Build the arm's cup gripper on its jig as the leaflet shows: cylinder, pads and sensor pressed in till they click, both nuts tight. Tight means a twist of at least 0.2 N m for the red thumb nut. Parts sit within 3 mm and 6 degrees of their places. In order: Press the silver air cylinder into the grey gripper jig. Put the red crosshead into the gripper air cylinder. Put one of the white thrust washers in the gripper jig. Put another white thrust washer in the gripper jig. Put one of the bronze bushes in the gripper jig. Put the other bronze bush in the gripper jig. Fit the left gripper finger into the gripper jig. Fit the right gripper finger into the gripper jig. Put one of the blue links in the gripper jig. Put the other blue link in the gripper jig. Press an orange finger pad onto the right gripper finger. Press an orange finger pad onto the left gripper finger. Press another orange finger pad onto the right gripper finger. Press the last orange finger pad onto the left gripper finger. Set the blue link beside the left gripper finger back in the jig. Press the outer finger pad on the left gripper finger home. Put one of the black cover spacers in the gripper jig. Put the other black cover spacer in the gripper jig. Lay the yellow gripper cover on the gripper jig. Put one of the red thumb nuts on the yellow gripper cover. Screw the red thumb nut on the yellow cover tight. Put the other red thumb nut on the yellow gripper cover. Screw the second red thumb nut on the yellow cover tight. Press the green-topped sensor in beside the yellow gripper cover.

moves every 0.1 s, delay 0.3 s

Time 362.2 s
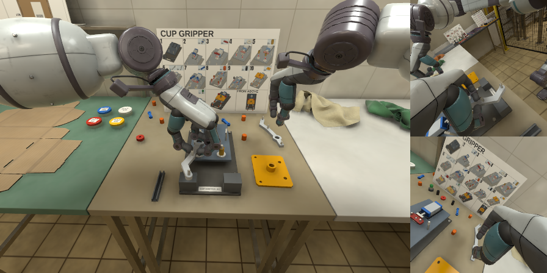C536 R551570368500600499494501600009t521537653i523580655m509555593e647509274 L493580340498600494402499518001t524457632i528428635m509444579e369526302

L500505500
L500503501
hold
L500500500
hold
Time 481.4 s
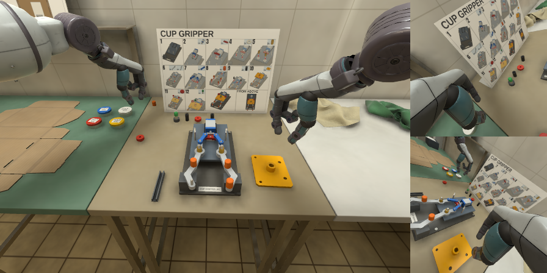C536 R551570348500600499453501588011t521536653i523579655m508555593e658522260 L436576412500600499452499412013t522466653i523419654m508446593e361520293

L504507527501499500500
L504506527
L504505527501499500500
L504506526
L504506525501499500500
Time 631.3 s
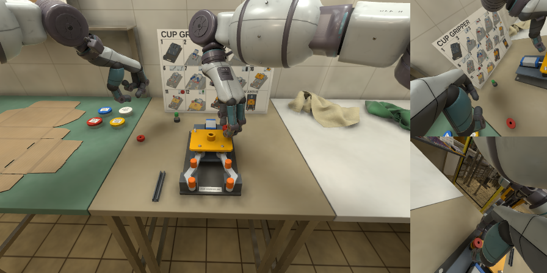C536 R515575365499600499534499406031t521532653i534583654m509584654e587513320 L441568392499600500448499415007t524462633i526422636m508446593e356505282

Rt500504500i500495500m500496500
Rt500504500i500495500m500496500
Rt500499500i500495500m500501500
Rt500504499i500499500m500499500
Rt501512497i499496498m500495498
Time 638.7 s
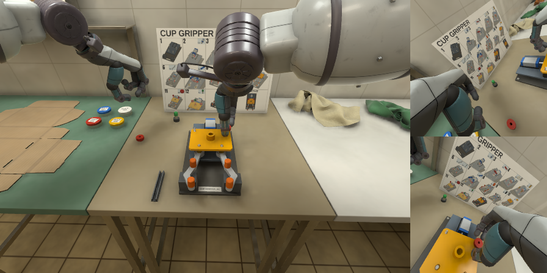C537 R515575364502600498511502599031t522532653i534584654m509584654e619499299 L441568392499600499448499415007t524462633i526422636m508446593e355505282

R501501502499464502500
R501499501500466502500
R501500501499467502500
R501500501499466502500e503535507
R500501501499465501500
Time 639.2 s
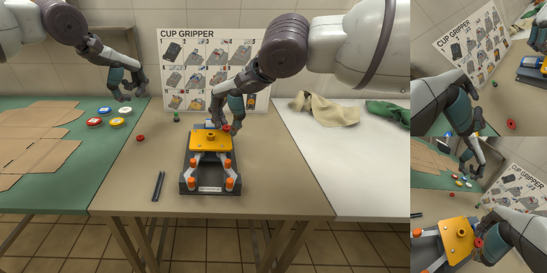C536 R515575364502600499438502578031t522532653i534584654m509584654e633509291 L441568392499600500448499415007t524462633i526422636m508446593e355505282

R501502501499464501500
R500500501499461501500
R500500501499458500500e478519522
R500501501498454500500
R499501501498450499500e460512531
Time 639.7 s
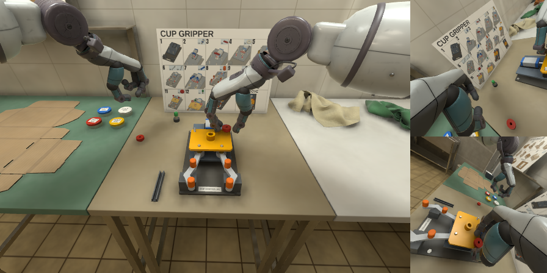C536 R515575364501600500403501525031t522533653i534584654m509584654e633524295 L441568392499600500448499415007t524462633i526422636m508446593e355505282

R499501501499447499500
R499499501499445499500e449497531
R499500501499445498500e446490529
R498499501499446498500e447486525
R497500500499446498500e451470518
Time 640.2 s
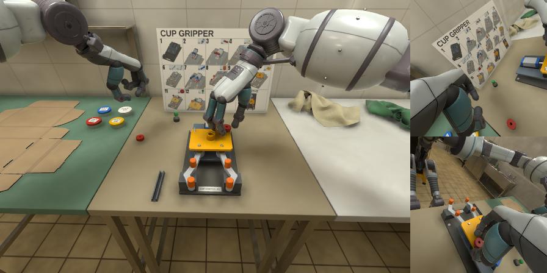C536 R516574364499600501419500441031t522533653i534584654m509584654e616532309 L441567392499600500448499415007t524462633i526422636m508446593e355505282

R498500500500446498500e455451511
R499498500500454498500e462448504
R500498500500465498500e473460500
R501500500500479498500t500503500i500496500m500497500
Rt500504500i500495500m500496500
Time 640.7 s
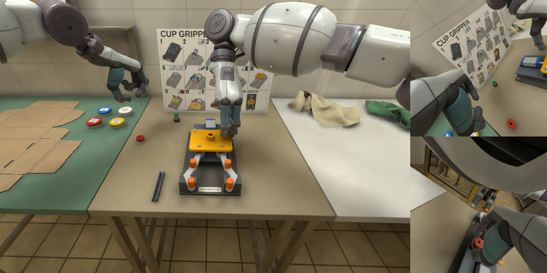C537 R515575364498600499507499400031t522533653i534584654m509583654e592520319 L441568392499600499448499415007t524462633i526422636m508446593e355505282

R501501500i500495500e497496500
Rt500503500i500495500m500496500
Rt500503500i500495500m500496500
Rt500503500i500495500m500501500
Rt500498500i500495500
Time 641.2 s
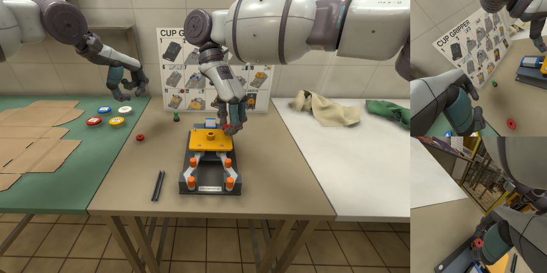C536 R515574364500600499540499408023t522536653i534579655m509580654e584509319 L441567392499600499448499415007t524462633i526422636m508446593e355505282

Rt500504499i499498499m499497499
Rt500511497i499496498m499493498
Rt500509498m500495499
Rt500510498i499495499m500496499
Rt501511497i499495498m500495498
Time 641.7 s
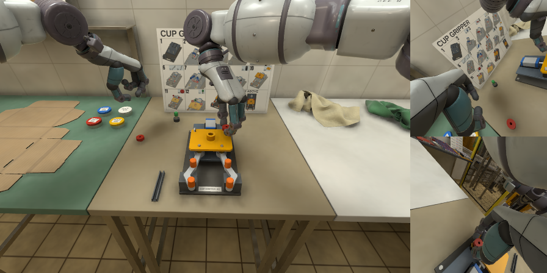C536 R516574364500600499539499408019t522537653i534574655m509579654e584509319 L441568392499600499448499415007t524462633i526422636m508446593e355505282

Rt501513497i499494498m500494498
hold
Rt501513496i499493498m500493498
R499500500500507500500e500493498
R500500500500519500500e503486495
R500500499500533500500e513490493
R500500499500545500500t500514496
R501500500500552501500t500516495i498492497m499492497
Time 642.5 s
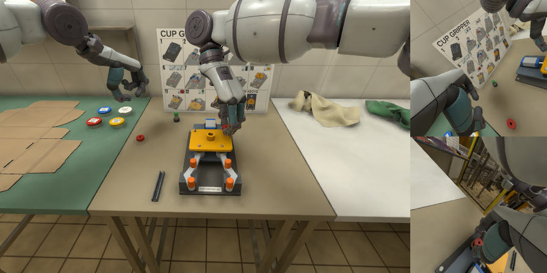C536 R515575364500600499532499405016t522539653i534574654m509577654e584508319 L441568392499600500448499415007t524462633i526422636m508446593e355505282

R501500500500554501500t501518494i498491497
R501500499501554501500t501519494m499490496e553512479
R500500499501554501500
R500500500501554502500
R500500500501554502500e546489466
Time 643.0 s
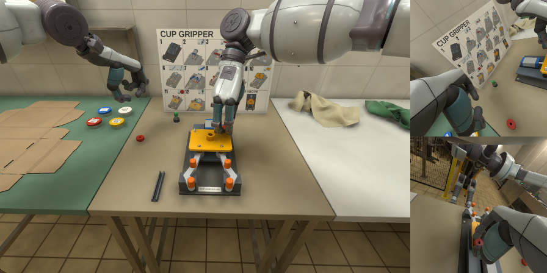C536 R515575364502600499447500415015t522539652i534573654m509577654e599507314 L441568392499600500448499415007t524462633i526422636m508446593e355505282

R500500500501551502500e537480466
R500500500501547501500e526471468
R500500500502543501500e515462470
R500499500502538501500
R500499500501534501500e490448478
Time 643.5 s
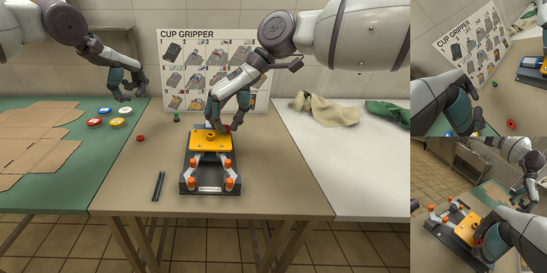C536 R515575364501600498400501497015t522539652i534573654m509576654e622504299 L441568392499600500448499415007t524462633i526422636m508446593e355505282

R500500500501532500500
R500499500501527499500e478454485
R500500500501523499500e491481492
R501500500501522500500e498495497
R501500500500522500500e498498500
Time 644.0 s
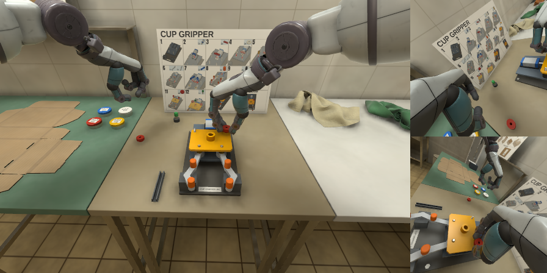C536 R515575364500600498420501560015t522539652i534573654m509576654e620479286 L441568392499600499448499415007t524462633i526422636m508446593e355505282

R500500500500522499500e497500503
R500500500500526499500e499507507
R500500501501531499500e500515512
R500500501501534499500e497521518
R500500501500539499500e492527526
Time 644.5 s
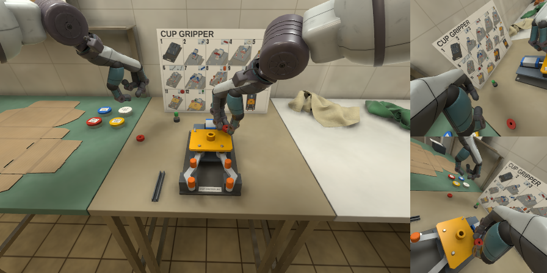C536 R515575364500600498451501587015t522540652i534573654m509577654e618474284 L441568392499600499448499415007t524462633i526422636m508446593e355505282

R500500501500545499500e481524531
R500500501500549499500e470524535
R500500501500551499500e464527537
R500500501499552498500
R500500501499553498500e449500526
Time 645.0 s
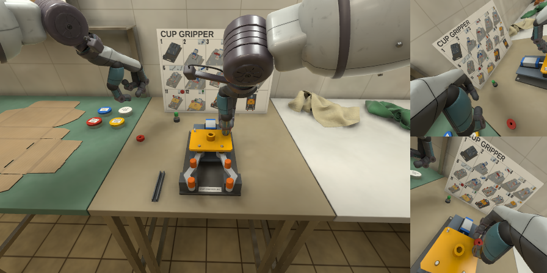C536 R515575364499600499522501598015t522540653i534573654m509576654e614485295 L441568392499600500448499415007t524462633i526422636m508446593e355505282

R500500500499554498500e448493520
R500500500499554498500
R500500500498548498500e461498513
R500500500498537499500e468489505
R500499499499524499500
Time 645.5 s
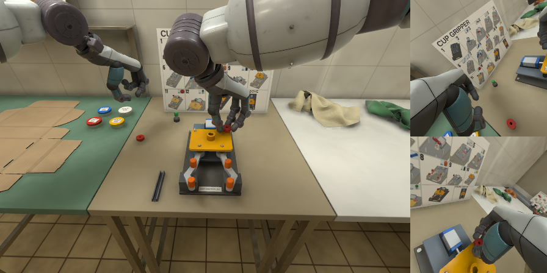C536 R515575364499600500593501536015t522539653i534573654m509576654e593490310 L441568392499600499448499415007t524462633i526422636m508446593e355505282

hold
R500500499499502500500
hold
hold
Rt500510498i499496499m500495498
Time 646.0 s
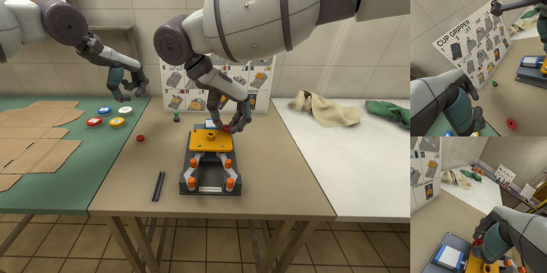C536 R515575364500600499599499489015t522539653i534573654m509576654e580489313 L441568392499600499448499415007t524462633i526422636m508446593e355505282

R500500499500500500500t499500500i500499500m500499500
Rt500499500i500501500m500501500
hold
Rt500500499i500501500m500501500
Ri500501500m500501500
Rt500495500i500505500m500505500
Rt500493501i500510500m500507500
Rt500495501i499510500m500505500
Rt500499500i499504500m500501500
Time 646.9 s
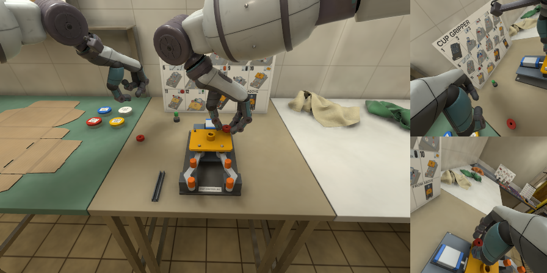C536 R515575364500600499599500489020t522537652i534576655m509579654e580489313 L441568392499600499448499415007t524462633i526422636m508446593e355505282

R500500500500494500500
R500500500500483500500e506493495
R500499500500470500500
R500499499500457500500
R500499499500449501500e537493483
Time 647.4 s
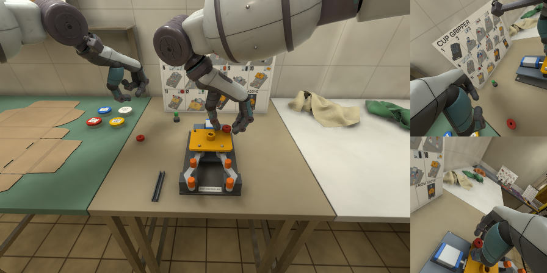C536 R515575364500600499600500495031t522532653i533584655m509584654e580489313 L441568392499600499448499415007t524462633i526422636m508446593e355505282

R500500499500446501500e550508484
R500500498501446501500e560528486
R501500499501446501500e565539484
R502500499500447502500
R502500499500448502500e555525473
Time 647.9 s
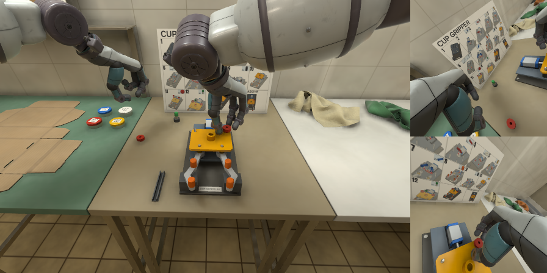C536 R515575364501600498569501572031t522532653i533584655m509584654e596487307 L441568392499600500448499415007t524462633i526422636m508446593e355505282

R501500499500450502500
R501498500501455502500e538520477
R502499501500459503500
R502500501499462502500e523517486
R502500501500464502500
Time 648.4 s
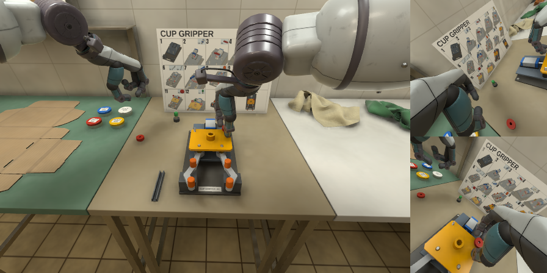C536 R515575364503600499481502598031t522532653i533584655m509584654e624502297 L441568392499600500448499415007t524462633i526422636m508446593e355505282

R500499501500466502500
R500500501499466502500e505526503
R501500501499466502500e502535508
R501501501499466501500
R501501501499464501500
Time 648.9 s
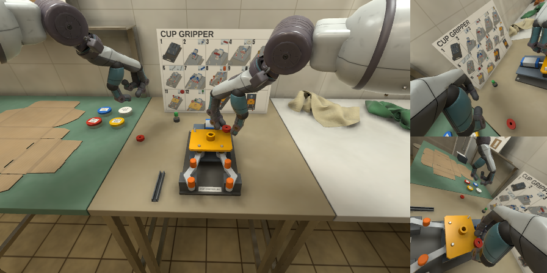C536 R515575364502600500423501563031t522532653i533584655m509584654e634511291 L441568392499600500448499415007t524462633i526422636m508446593e355505282

R500501501498460500500
R500500501498457500500e475518524
R499500501499453500500
R500499501499449500500e458511532
R499500501499446499500
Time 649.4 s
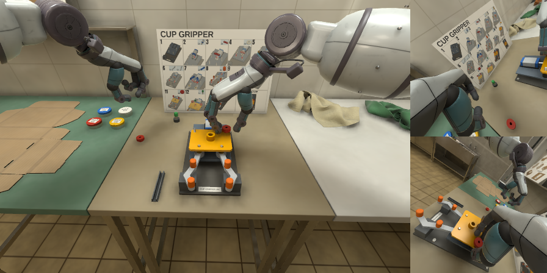C536 R516575364501600500400501499031t522532653i533584655m509584654e630527298 L441568392499600500448499415007t524462633i526422636m508446593e355505282

R499500501499446499500e447495532
R498501500499446498500e447489528
R498500500499446498500e448484524
R498500500499445498500e450467518
R499498501500447498500e456447510
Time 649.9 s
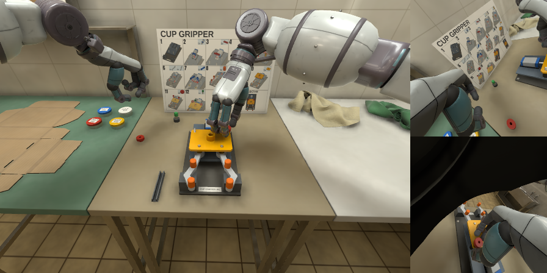C536 R516575364498600500443499418031t522532653i533584655m509583654e610532312 L441568392499600499448499415007t524462633i526422636m508446593e355505282

R499497500500456498500e465450503
R500498499500468498500t500501500i500499500m500499500e476466500
R501499500500482498500t500504500i500495500m500496500
R501502500500493498500
Rt499504500i500495500m500495500
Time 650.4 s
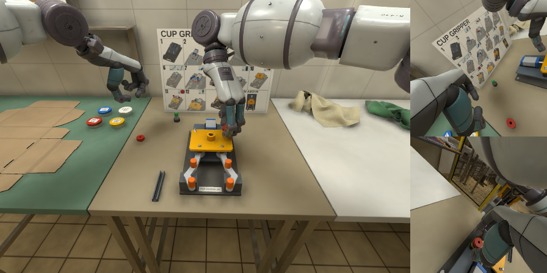C536 R515575365499600498530499405031t522532653i533584655m509583654e588515320 L441568392499600500448499415007t524462633i526422636m508446593e356506282

Rt499503500i500495500m500495500
Rt500503500i500495500m500495500
Rt500500501i500495500m500501500
Rt500502499i500499499m500498499
Rt501511497i499496498m500495498
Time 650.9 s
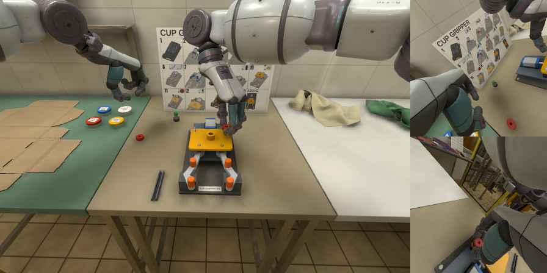C536 R515574364500600498540498408020t521537653i533577655m509577655e584509320 L441567391499600499448499415007t524462633i526422636m508446593e355505282

Rt501515496i499494498m500492497
hold
Ri499493498m500492497
hold
Rt501514496i499493498
hold
R500500500500501500500t501515496i499493498m499492497e499495499
R500500500500510500500e501485495
R500500500500522500500i499492498m499491497e505485494
R501500500501536500500t501516495
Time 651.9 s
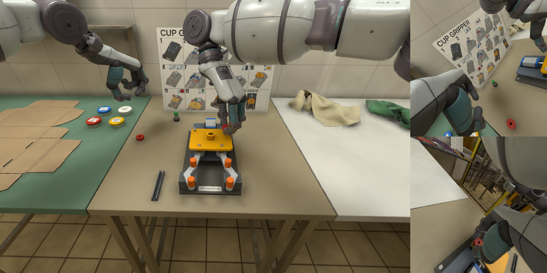C536 R515574364500600498540498408016t522539653i534575654m509576654e584509320 L441567391499600499448499415007t524462633i526422636m508446593e355505282

R501500500501547501500i498492497
R501500500500552501500t501517495m500491496e541506486
R501500500500554501500t501519494i498491497m500490496
R500500500500554501500e555514477
R501500499500554502500
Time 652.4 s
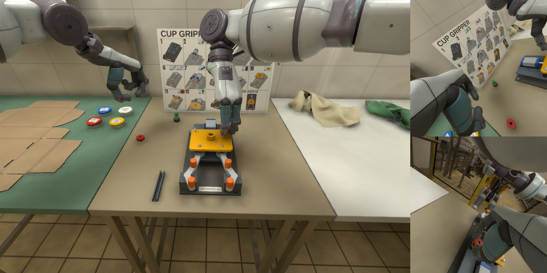C536 R516575364501600500491500400015t522539653i534574655m508576655e591507317 L441568392499600500448499415007t524462633i526422636m508446593e355505282

R501500500501554502500e552499468
R500500500501554502500e543484466
R500499499501551502500
R500499500501547501500e524468468
R500500500502542501500
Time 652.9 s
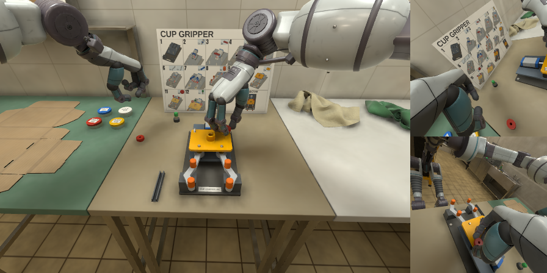C536 R515575364502600498411501454015t522540653i534574655m509576654e615509305 L441568392499600499448499415007t524462633i526422636m508446593e355505282

R500499500502537501500e501454475
R500500500501534501500
R500500500501531500500
R500499500501526500500e479457486
R500500500501523499500e490481493
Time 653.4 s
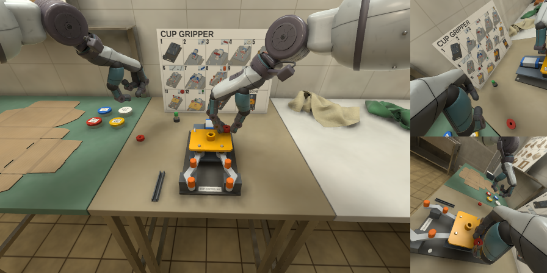C536 R515575364501600498407501536015t522539653i534574654m509576654e625491290 L441568392499600499448499415007t524462633i526422636m508446593e355505282

R500500500501522499500e497494497
R500500500500521499500e496496500
R500500500500523500500e496498502
R500500500501527500500e498507507
R500500500501531499500e499515513
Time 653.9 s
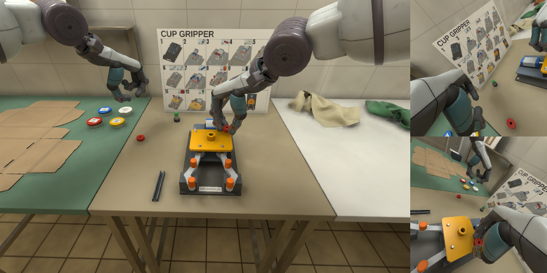C536 R515575364500600499435501576015t521539653i534574654m509576655e618474284 L441568392499600499448499415007t524462633i526422636m508446593e355505282

R500500500500533499500e497522519
R499500501500539499500e491526526
R499500501500546499500e479523531
R499500501500549499500e470524535
R499500501500551499500e464526537
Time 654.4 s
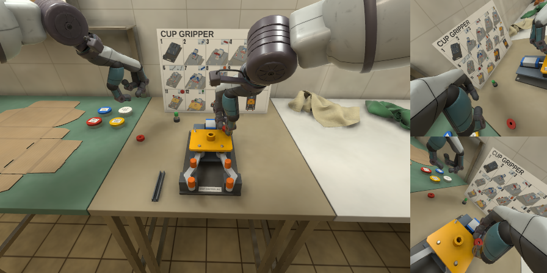C536 R515575364500600499481501598015t521540653i534574655m509576655e617479289 L441568392499600500448499415007t524462633i526422636m508446593e355505282

R500500501499552499500
R500500501499553499500e450502526
R499500500499554498500t503520494e447493520
R500500500498554498500e453497517
R500500500498547498500e460496512
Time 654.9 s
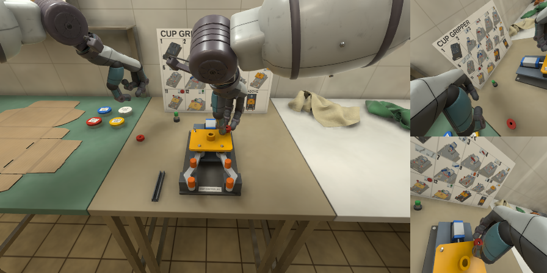C536 R515575364498600500566501575015t521539653i534573654m509576654e603491306 L441568392499600500448499415007t524462633i526422636m508446593e355505282

R500500500499536499500e468490505
R500499500499522499500
R499499500499510500500
hold
hold
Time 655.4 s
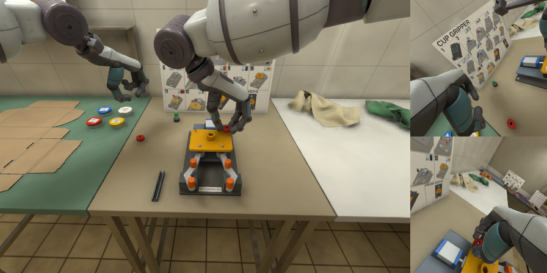C536 R515575364500600500600500497015t522539653i534573654m509576655e581488312 L441568392499600499448499415007t524462633i526422636m508446593e355505282

hold
hold
hold
hold
hold
Rt501513496i498494498m500493497
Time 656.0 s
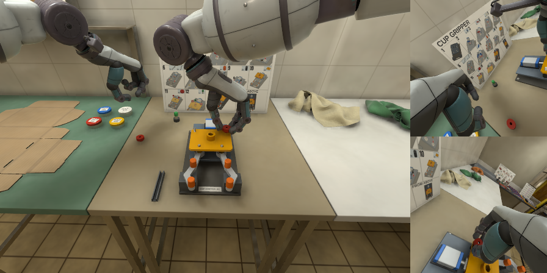C536 R515575364500600499599500488016t522539653i534575655m509577655e579488313 L441568392499600499448499415007t524462633i526422636m508446593e355505282

Rt500504499i500498499m500498499
Rt500499500i500501500m500501500
hold
Rt500499500
Rt500499500i500500499m500500499
Rt500497500i500503500m500503500
Rt500494500i500509500m500507500
Ri499509500m500507500
Rt500498500i499505500m500503500
R500500500500497500500i499500500
R500500500500487500500i500499500m500499500
R500499500500476500500e511492493
